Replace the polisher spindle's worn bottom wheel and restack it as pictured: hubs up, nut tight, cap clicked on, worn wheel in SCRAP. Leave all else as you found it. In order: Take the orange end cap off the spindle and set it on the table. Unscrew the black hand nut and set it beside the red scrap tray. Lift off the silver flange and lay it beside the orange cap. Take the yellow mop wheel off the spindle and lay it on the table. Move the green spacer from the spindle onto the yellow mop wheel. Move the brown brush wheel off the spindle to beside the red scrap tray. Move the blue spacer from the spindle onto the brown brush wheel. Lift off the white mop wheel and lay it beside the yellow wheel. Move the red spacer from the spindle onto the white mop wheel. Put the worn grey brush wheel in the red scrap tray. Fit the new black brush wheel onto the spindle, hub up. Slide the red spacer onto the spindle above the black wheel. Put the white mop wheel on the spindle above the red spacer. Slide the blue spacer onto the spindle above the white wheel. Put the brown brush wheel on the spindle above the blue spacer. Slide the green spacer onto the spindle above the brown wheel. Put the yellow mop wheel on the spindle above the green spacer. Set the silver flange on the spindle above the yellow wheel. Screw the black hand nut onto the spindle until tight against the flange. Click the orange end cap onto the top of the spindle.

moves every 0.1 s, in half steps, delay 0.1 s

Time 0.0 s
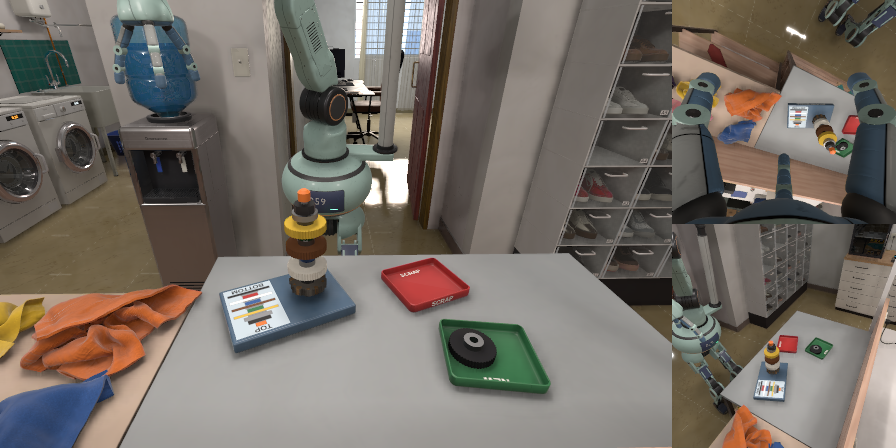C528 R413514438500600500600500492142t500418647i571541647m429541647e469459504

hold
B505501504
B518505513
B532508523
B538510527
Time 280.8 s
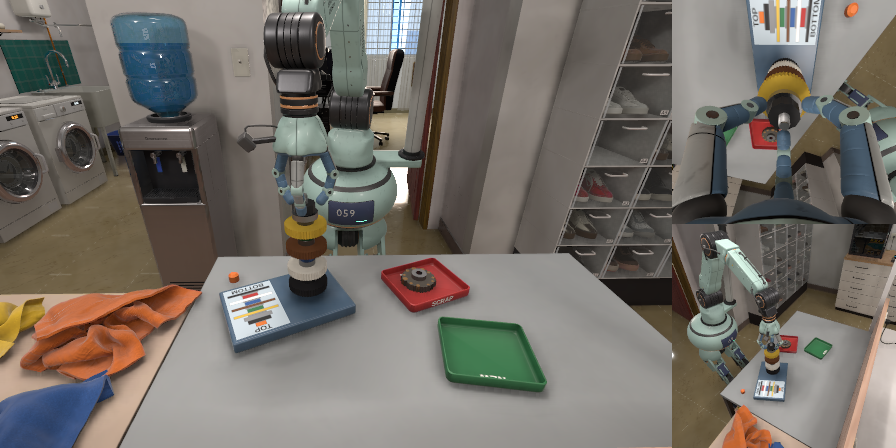C528 R486561393500600500507500600046t500470647i527516647m473515646e505462470

R500502500500450500500
R500502500500420500500
R500500500500400500500
R500500500498394500500
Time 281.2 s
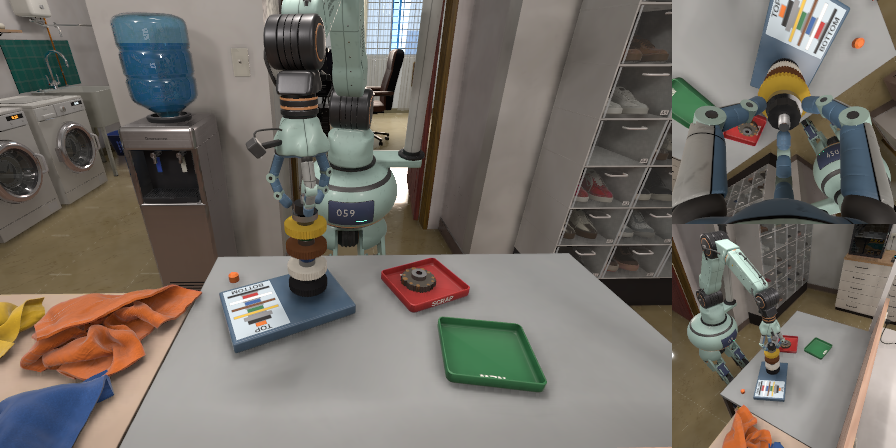C528 R486562393500600500462500593046t500469647i527516647m473515646e505463470

R500500500498394500500
R500500500500394502500
R500500500500396502500
R500500500500394500500
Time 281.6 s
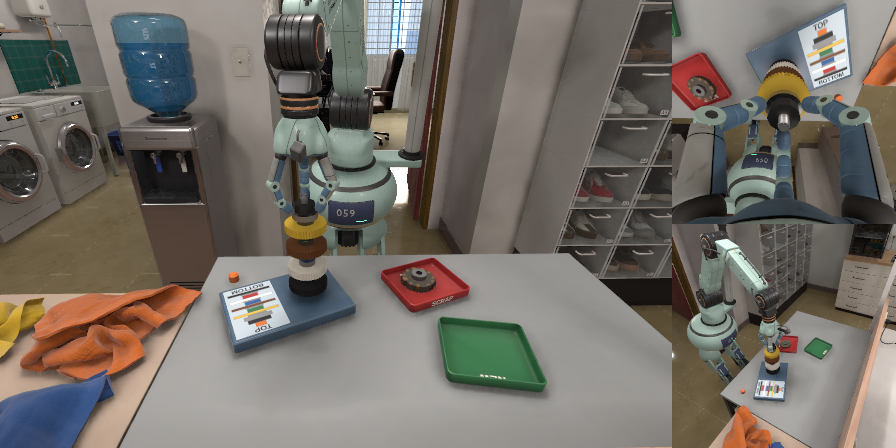C528 R486562393500600500407500538046t500469647i527516647m473515646e505462470

R500500500500394500500
R500500500500394500500
R500500500500392500500
R500500500500392500500
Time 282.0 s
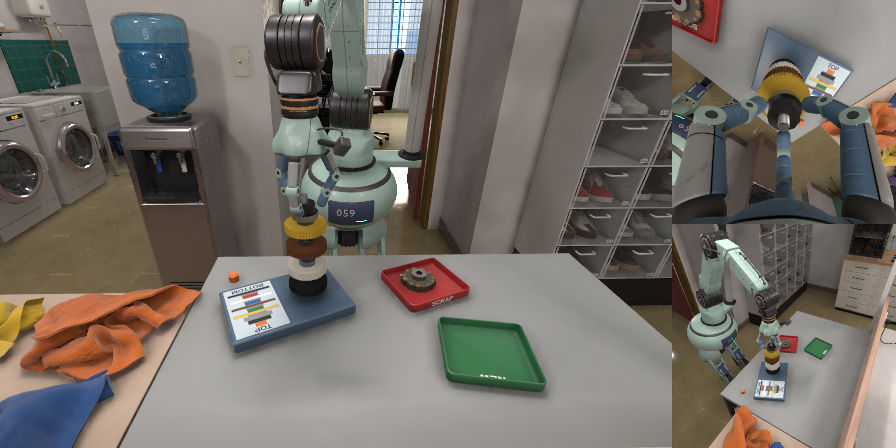C528 R486562393500600500409500459046t500469647i527516647m473515646e505462470

R500500500500396500500
R500500500500394500500
R500500500500394500500
R500500500500394502500
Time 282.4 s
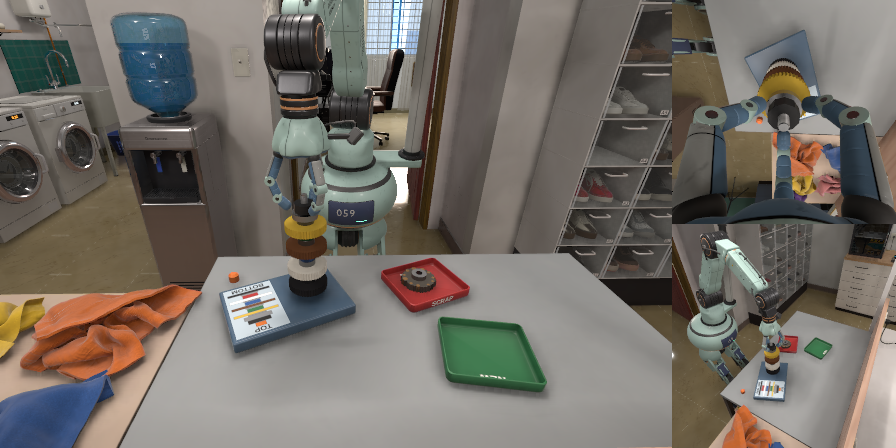C528 R486562393500600500465500406046t500469647i527516647m473515646e505462470

R500500500498392502500
R500500500500392500500
R500500500500394500500
R500500500500396500500
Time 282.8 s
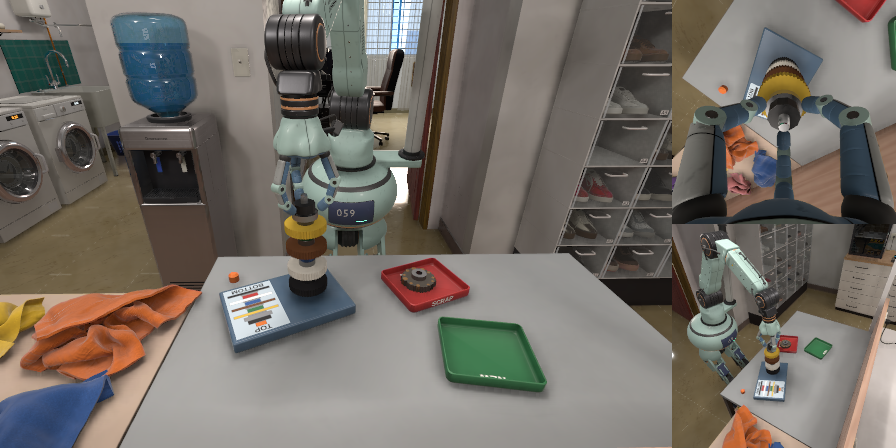C528 R486562393500600500543500410046t500469647i527516647m473515646e505462470

R500500500500394500500
R500500500500392500500
R500500500500416502500
R500500500500462502500
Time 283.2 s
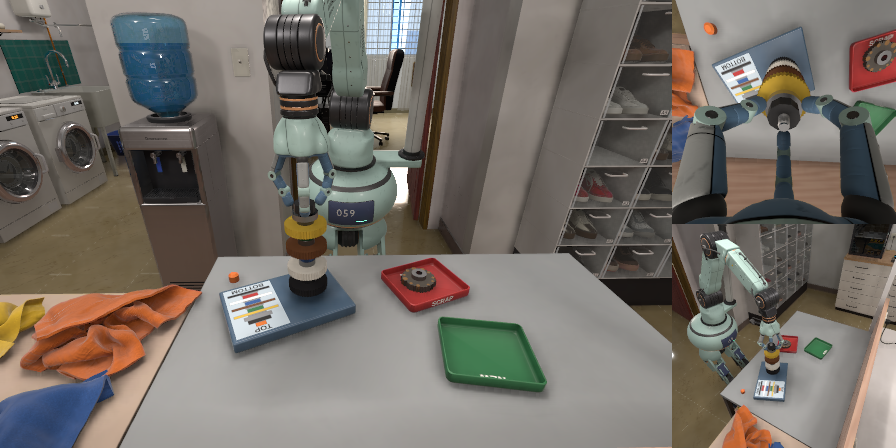C528 R486562393500600500594500466046t500469647i527516647m473515646e505463470

R500500500500490500500
hold
hold
Rt500505500i496497500m504498500
hold
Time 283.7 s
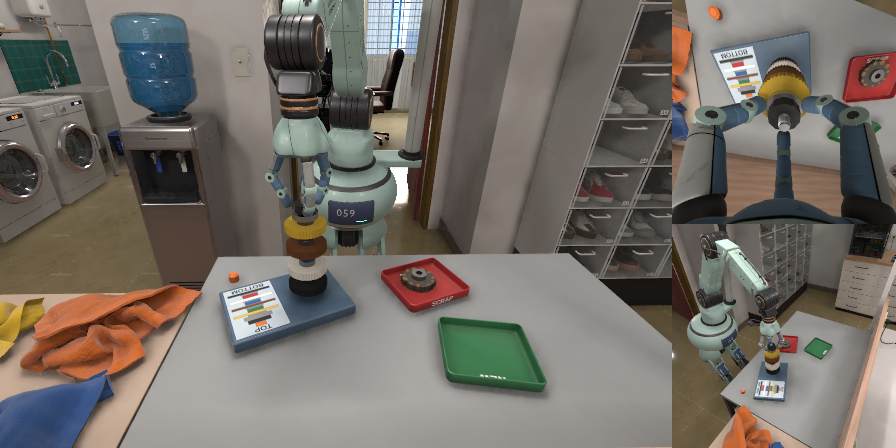C528 R486562393500600500597500475046t500469647i527516647m473515646e505463470

Rt500505500i495497500
Rt500505500i495497500m504498500
Rt500505500i495497500m504498500
Rt500500499i499500500
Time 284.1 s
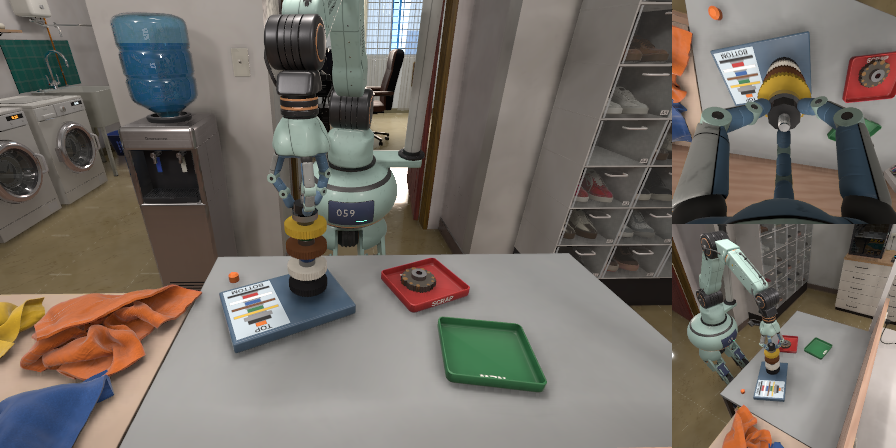C528 R486562393500600500597500475034t500476647i522512647m477513647e505463470

Rt500511495i486492493m513493494
R500500500t500522489i473484483m525486485
Rt500530484i464479473m534481475
Rt500528484m533481476
R500498500500508500500m533482477
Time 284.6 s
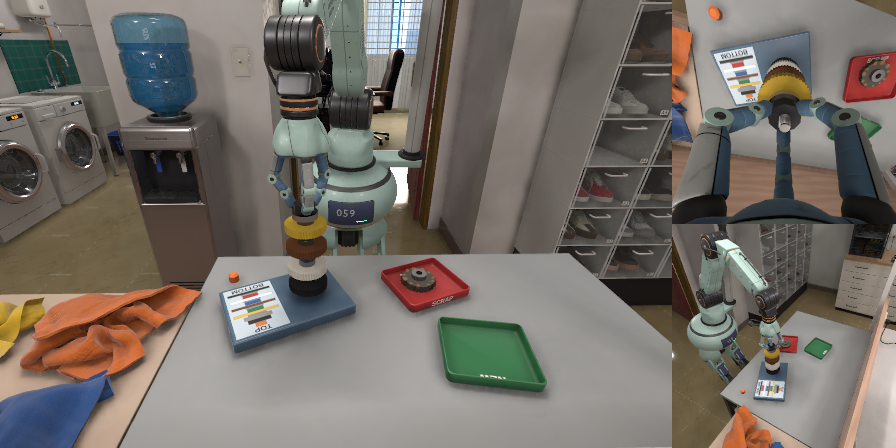C528 R486562393500600500597500475030t500478646i520512646m479511645e505463470

R502498500500524500500t500527485
R502498500498550500500
R502498500498582500500
R502498500500602498500
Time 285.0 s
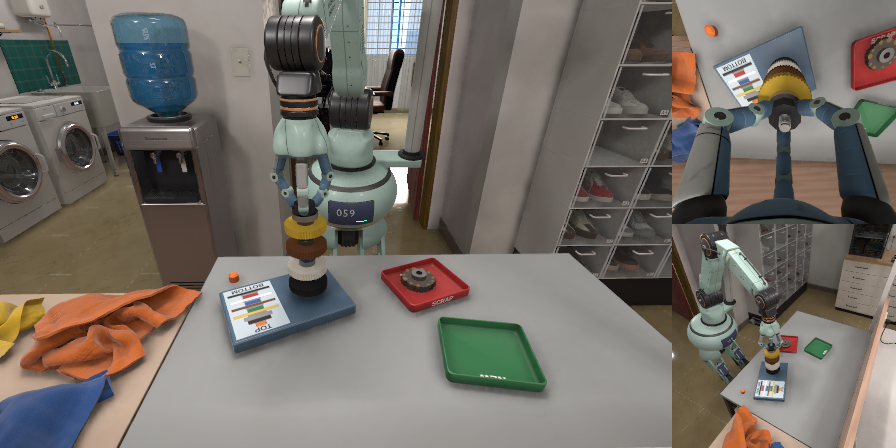C528 R486562393500600500586500450030t500478646i520512646m480511645e505462470

R502498500500608498500
R502496500500612500500
R502496500500610500500
R502498498500608500500
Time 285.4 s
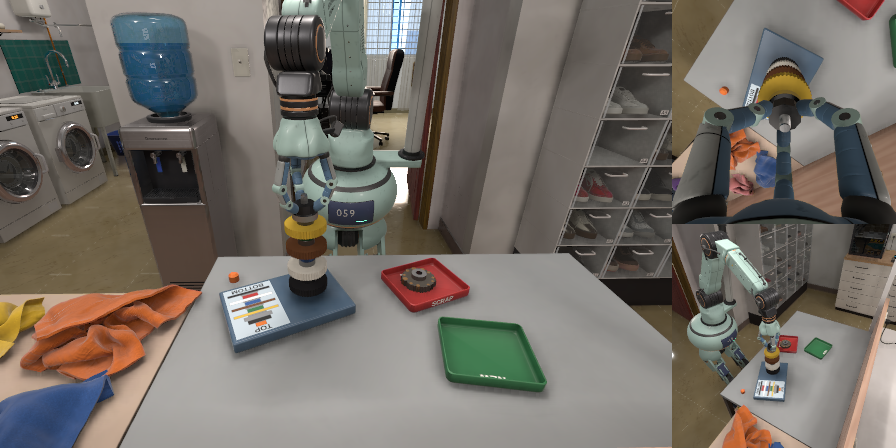C528 R486562393500600500522500403030t500478646i520512646m480511645e505462470

R502496498500608498500
R502496498500608498500
R500496498500610500500
R500496498500610500500
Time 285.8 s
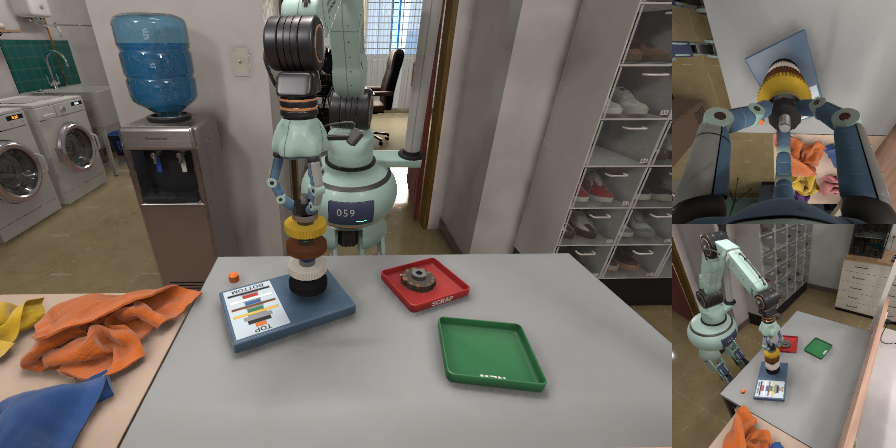C528 R486562393500600500445501416030t500478646i520512646m479511645e505463470

R500496498500612500500
R500496498500612500500
R500496498500610500500i466479474m533483477
R500496498498602500500
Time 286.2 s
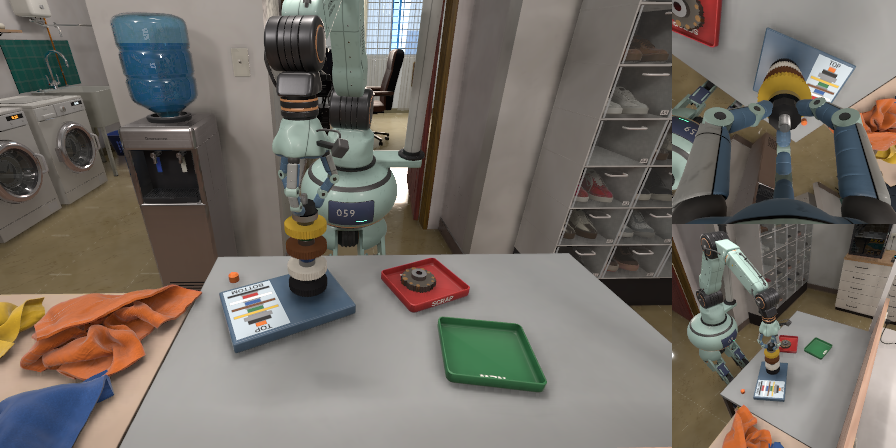C528 R486562393500600500401500484030t500478646i520512646m479511645e505463470

R500496498500588500500
R498496498500572500500
R497496496500562500500
R497496496500552500500i463482474m529480478
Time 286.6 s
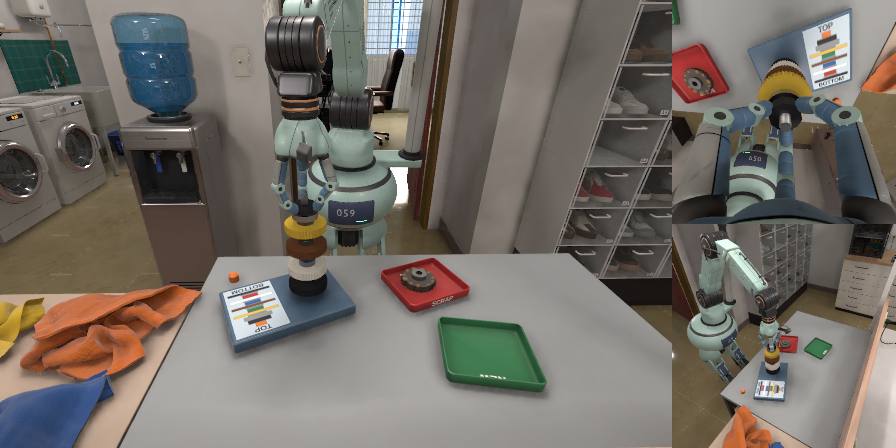C528 R487562394500600500410500545030t500478646i523509646m483514645e505462470

R495496497500544500500
R495496497498532500500i461484474m527478479
Ri459486474m524477480
R493496495500506500500i458488473m522475480
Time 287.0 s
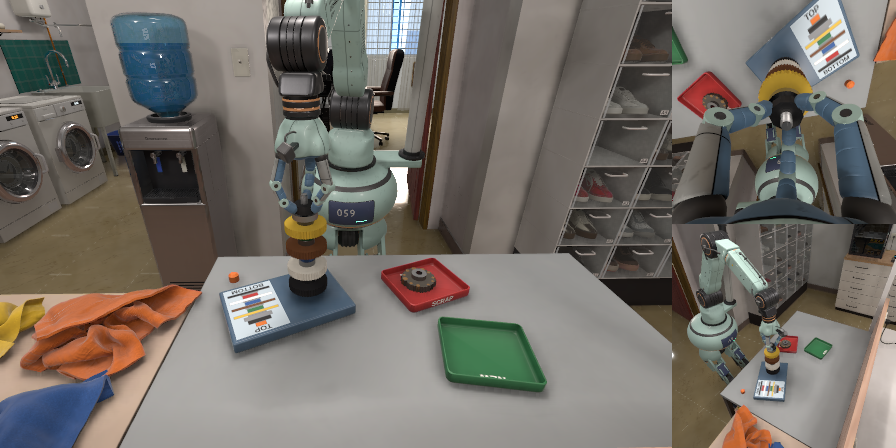C528 R487562394500600500426500567030t500478646i526507646m487516644e505462470

hold
Rt501527485i457489473m521474480
R493496495500506502500
R493496495500512502500t501527485i456490473m520473480
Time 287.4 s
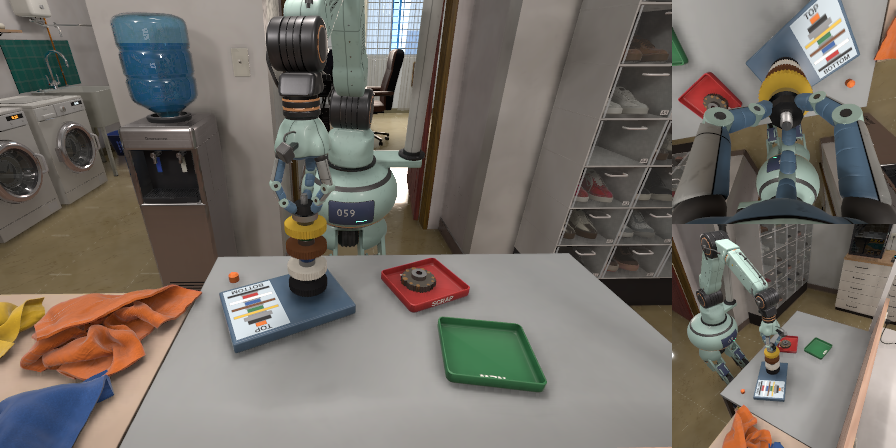C528 R487562394500600500426500567030t500478646i526507646m486515645e505462470

R493496495500512500500
Rt501527485i455492473m519471480
Rt501527485m519470480
Rt502527485i454493472
Rt502527485m518469479
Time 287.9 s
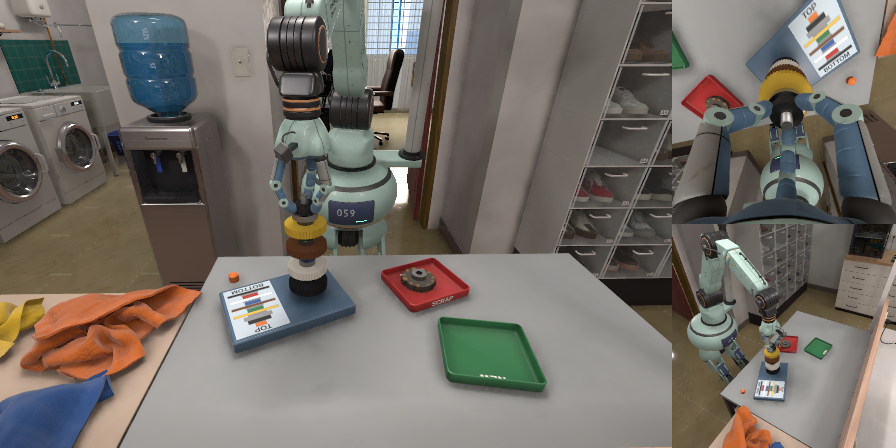C528 R487562394500600500428500569031t500478646i526507646m486516645e505462470

Rt501514494i473496489m513486491
Rt500501500i500499500m501500500
Rt500498500i501501500m498501500
R493496493498506500500t500496500i502502500m496501500
Rt500494500i504506500m492501500
R498498500t500493500i502506500m491500500
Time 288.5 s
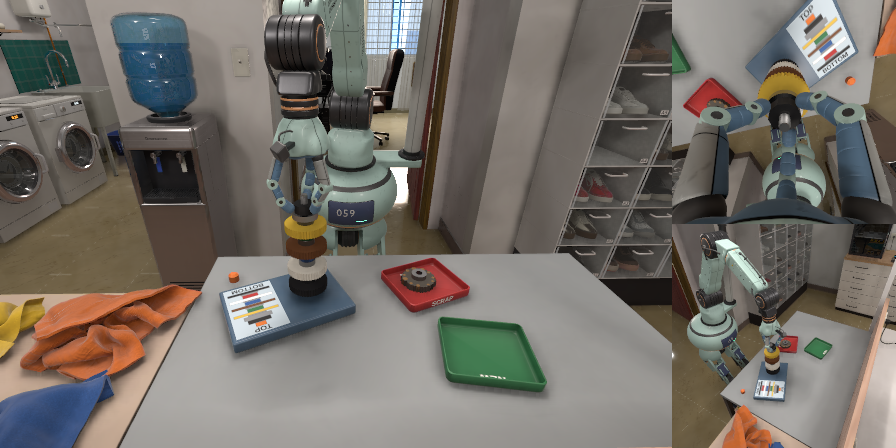C528 R486562393500600500430500571038t500474646i528508647m481518646e505462470

Rt500496500i500506500m491499500
Rm495498501
R500488500i499502500
R500468500i499501500
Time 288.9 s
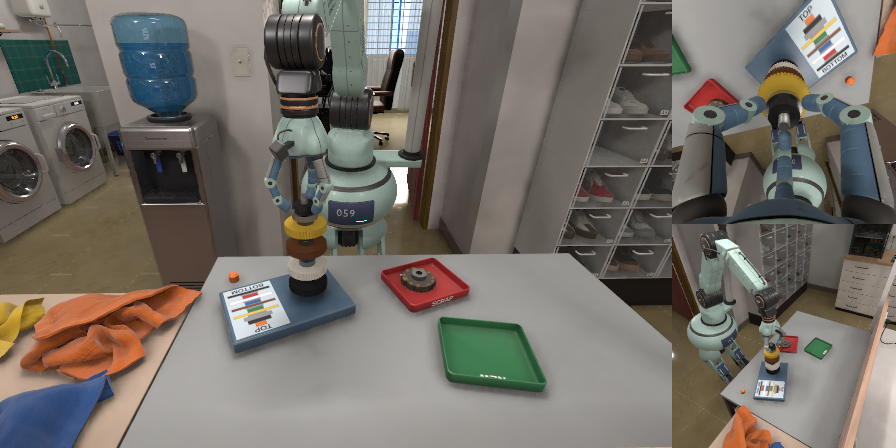C528 R486561393500600500430500572048t500468646i529515647m472517646e505462470

R498450500i499501500
R494442497500498500500
R479456493500492500500
R460486485502486500500t500499500
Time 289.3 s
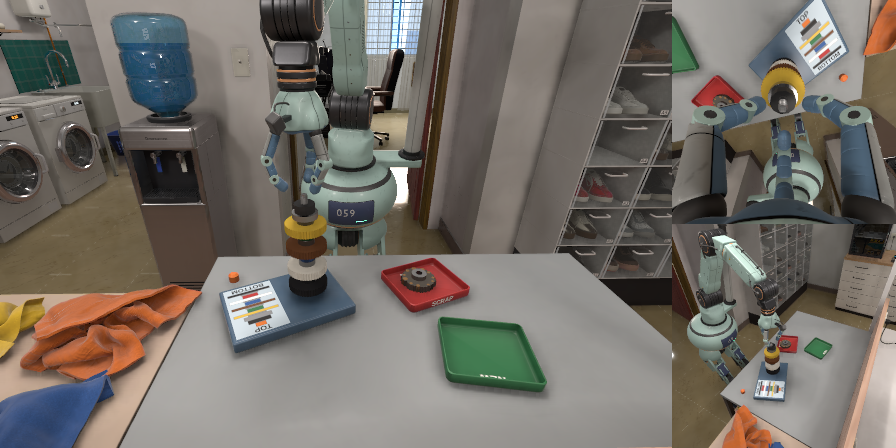C528 R485551392500600499429501571048t500468646i528516647m472516647e506461473

R443516486502478500500
R433540495500470500500
R430558508498466502500
R434574519500464502500
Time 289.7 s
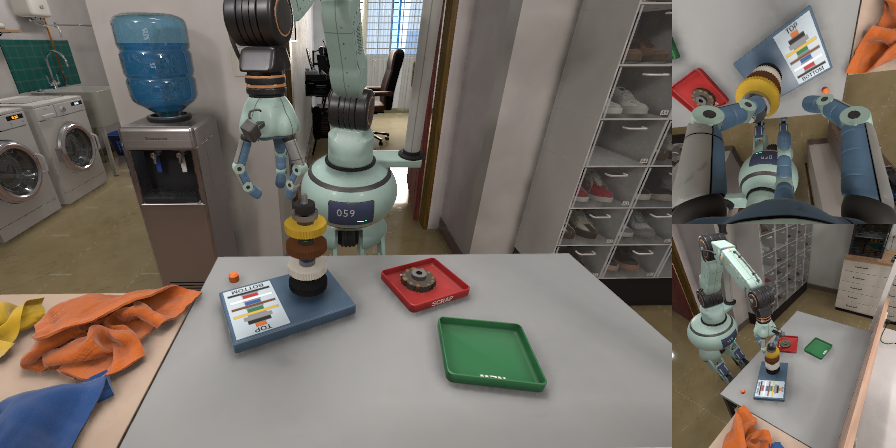C528 R472555391500600500417500556048t500468646i528516647m472516647e501464469

R441580526500464500500
R446584534500466500500
R451584537498468502500
R455584537498470502500
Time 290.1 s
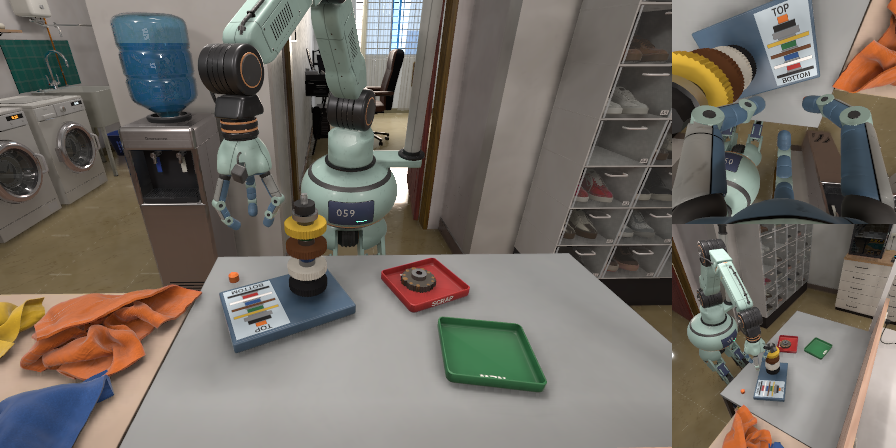C528 R460573397501600500406500533048t500468646i528516647m472516647e495467465

R457586538500470500500
R455586539500468500500
R455584537500468502500
R457582536500470502500
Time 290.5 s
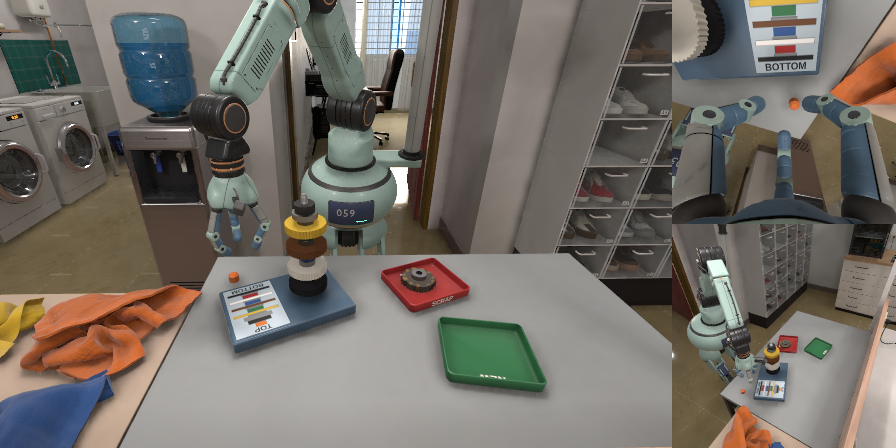C528 R450592406501600500400501510048t500468646i528516647m472516647e488472462

R464570531500474500500
R473552522500482500500
R484530514500488502500
R493512507
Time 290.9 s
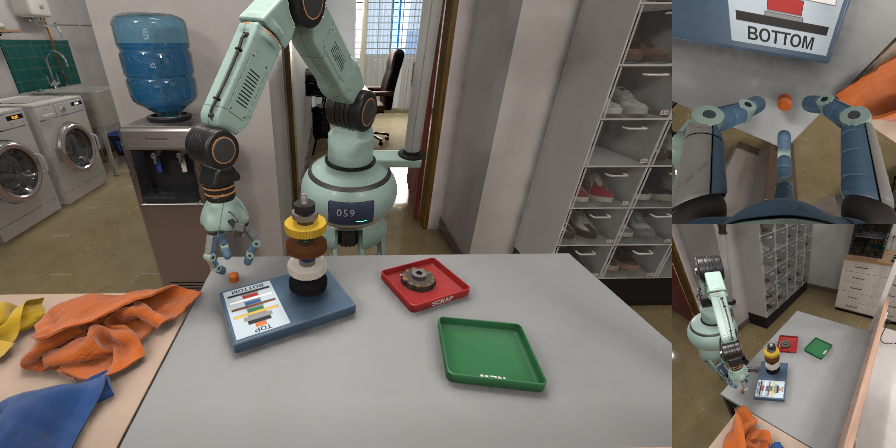C528 R443606412500600500400500492048t500468646i528516647m472516647e480479458

hold
R500500500
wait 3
R500502500
R500504500
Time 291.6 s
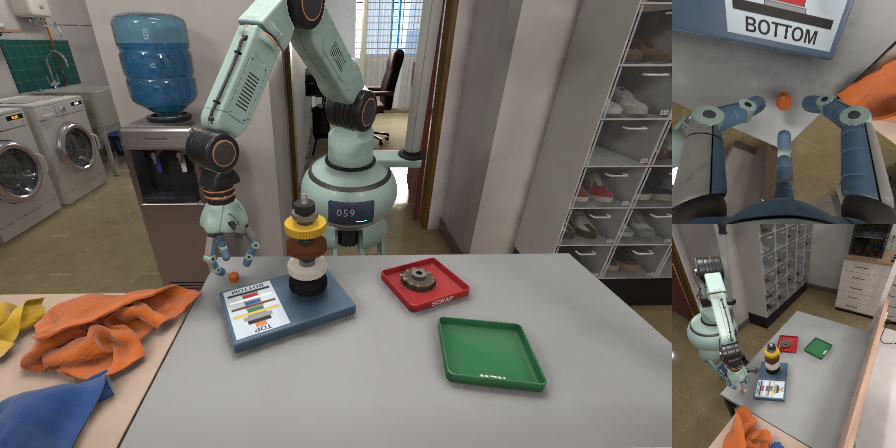C528 R443606412500600500400500492048t500468646i528516647m472516647e480479458

hold
hold
hold
R500520500t500504500i495498500m504497500
R500538498
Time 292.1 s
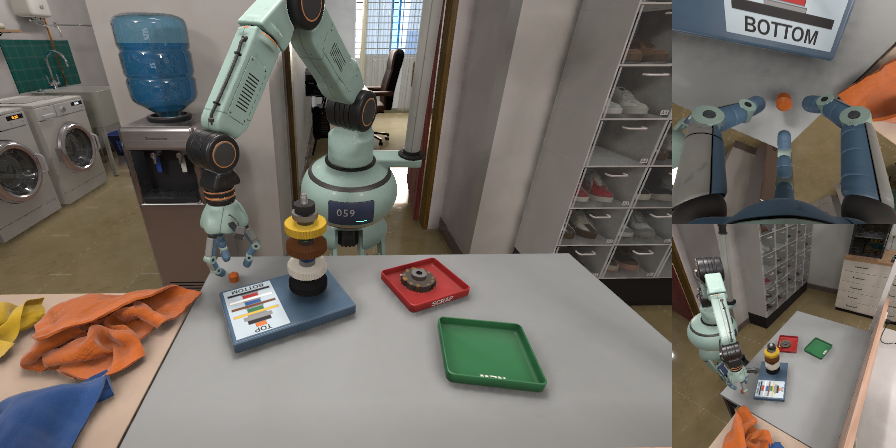C528 R443607412500600500400500492048t500468646i528516647m472516647e480479458

R500538498t500504500i496497500m504497500
R500526500t500504500i496497500m504498500
R502512502t500504500
Rt500500501i499500500m501500500
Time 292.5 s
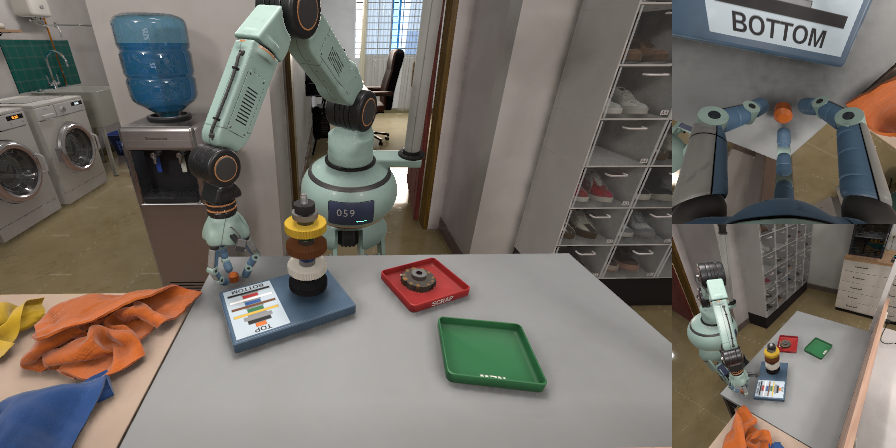C528 R443614412500600500400500492036t500473646i522513647m478513647e478484455

R500500500t500503499i494497498m506497498
Rt500501500i499500500m501500500
Rt500505499i494497498m505497498
Rt500503501i497498501m502498501
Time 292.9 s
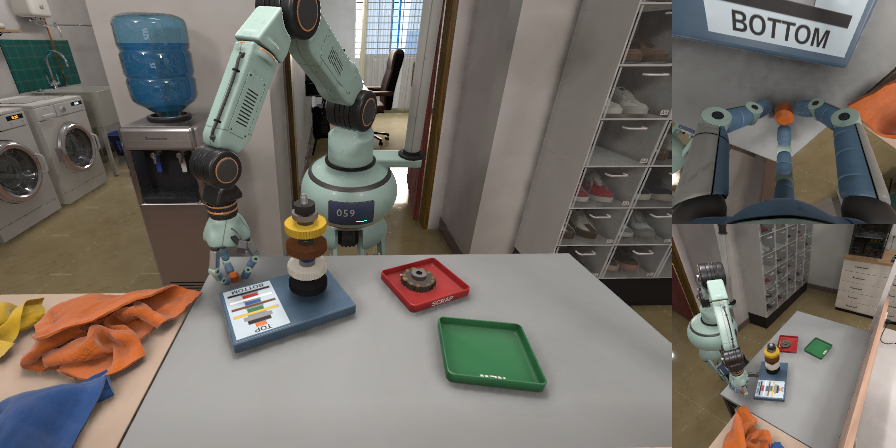C528 R443614412500600500400500492030t500476646i519511646m481511646e478484455

Rt500504501m502498501
Rt500504501i498498501m502499501
Rt500505500i496497500m504498500
Rt500506500i495497500m505498500
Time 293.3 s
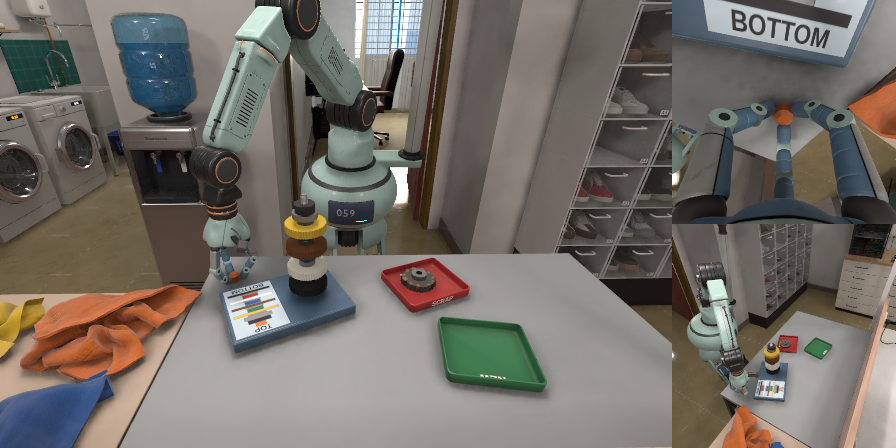C528 R443614412500600500400500492022t500480647i516509647m483510647e478484455

Rt500503499i497498499m503498499
Rt500507496i491495495m509495495
Rt500512493i485491490m515491491
Rt500513493i483490489m516490490
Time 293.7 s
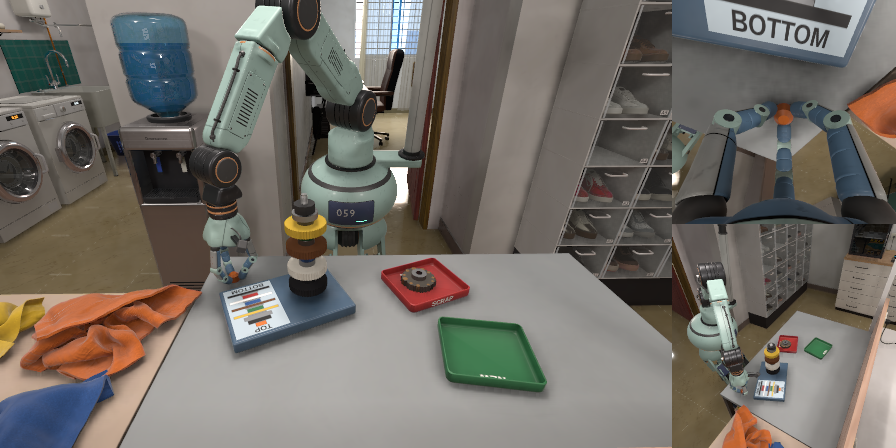C528 R443614412500600500400500492019t500482647i514508647m485509647e478484455

R500496500
R500478500i485491491m516491491
R502456500500498500500
R511436494500488500500
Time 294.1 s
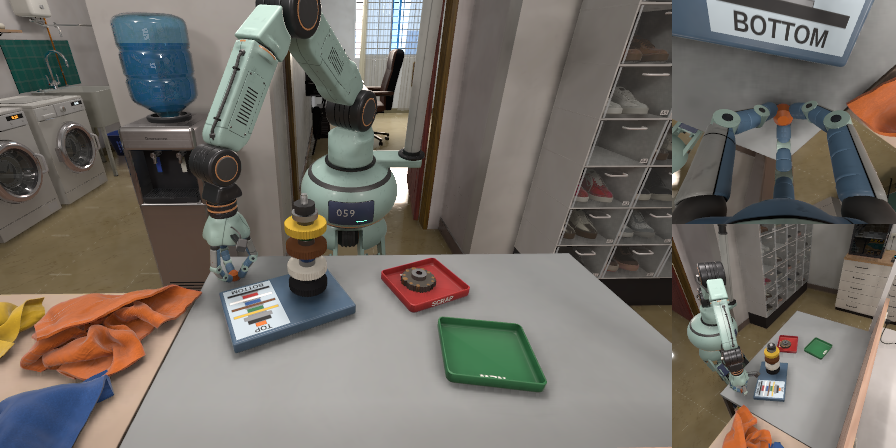C528 R443611412500600500400500491017t500483646i513508646m485508646e479481457

R521424491500478500500
R529426488500470500500
R533436487500466500500
R534438485500464500500
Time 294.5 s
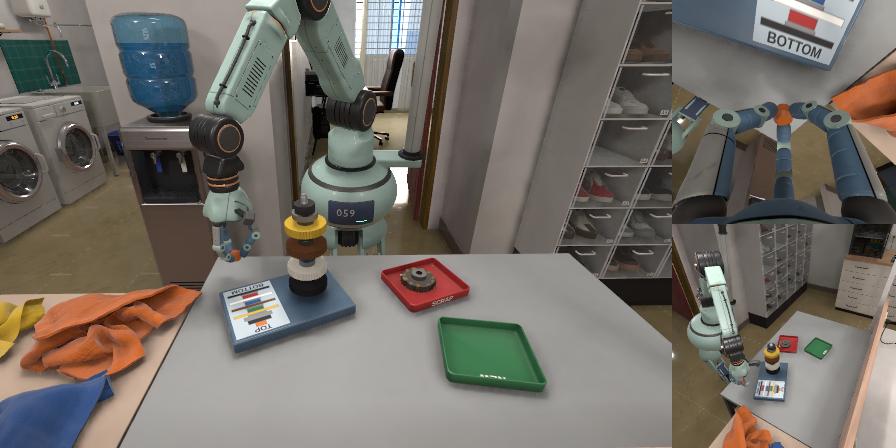C528 R447597410499600500403499477017t500483646i513508646m485508646e484474461

R534438485500462498500
R534438485502462498500
R532440485502464500500
R534438485500464500500
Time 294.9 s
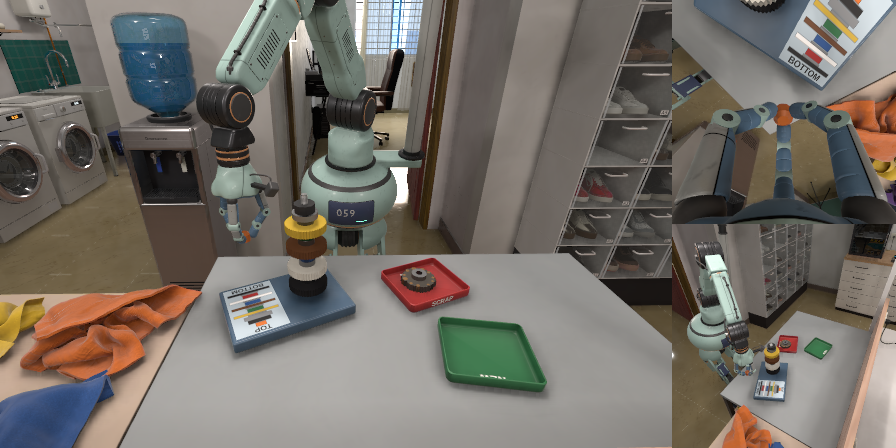C528 R454584407500600500413500451017t500483646i513508646m485508646e491468466

R534440485500464500500
R534440485500464500500
R534442485500464500500
R534444485500464500500
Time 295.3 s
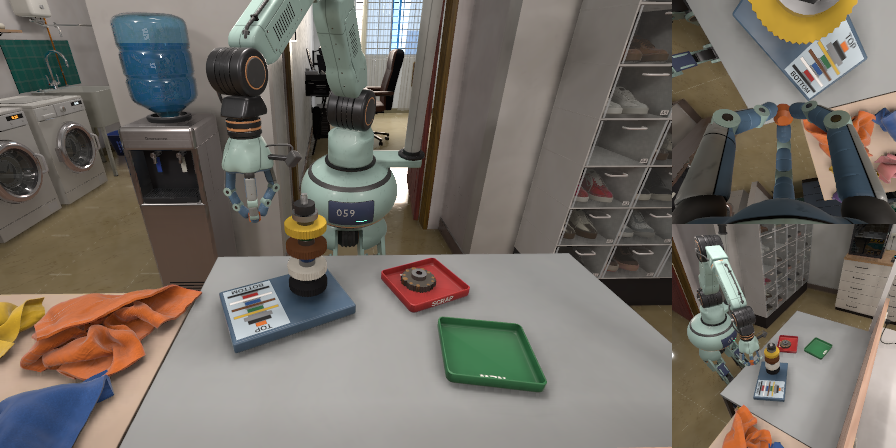C528 R462569403500600500432499427017t500483646i513508646m485508646e498462472

R538446485500464500500
R540450482500464500500
R540456482502464498500
R544460482502464498500
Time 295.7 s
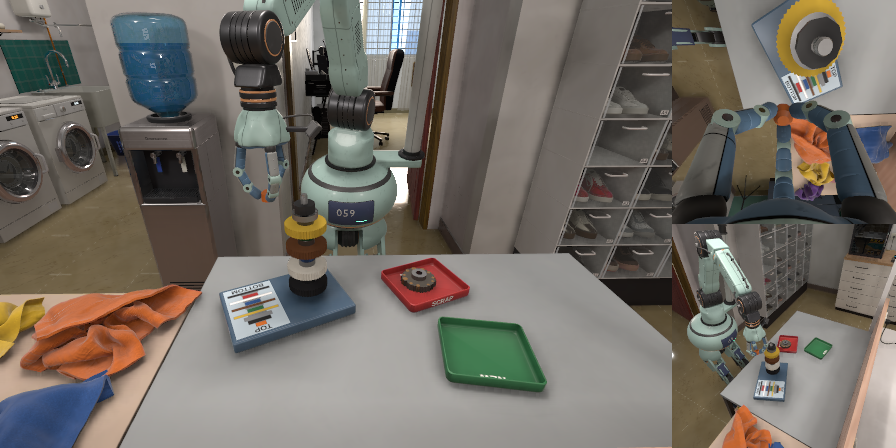C528 R470559400499600499451499413017t500483646i513508646m485508646e501461474

R546466481500464500500
R550474479500464500500
R550480479500466500500
R540490482500474500500
